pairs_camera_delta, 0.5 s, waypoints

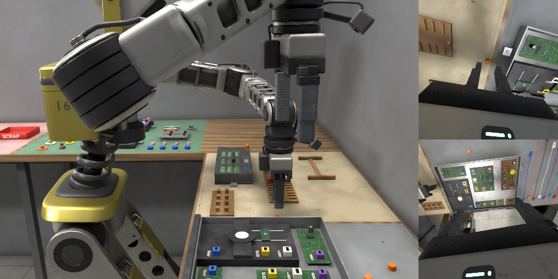R 118 -25 562, 3 96 27, 7 27 -96, 110. L 161 141 932, 3 96 28, -6 28 -96, 30. Base. Camera 449, -3 -96 -27

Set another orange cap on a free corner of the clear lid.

R: position x=+0 y=+0 z=+0 | L: position x=+1 y=+36 z=+13 | base forward=+0 left=+0 turn_left=+0.0
